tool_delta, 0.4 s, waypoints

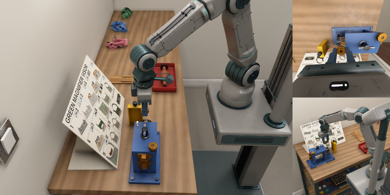R -16 626 670, 0 100 1, 3 1 -100, 28. Base. Camera 1684, -1 65 76, 100 2 0

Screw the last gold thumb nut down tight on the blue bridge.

R472529502499500474472 B500500500
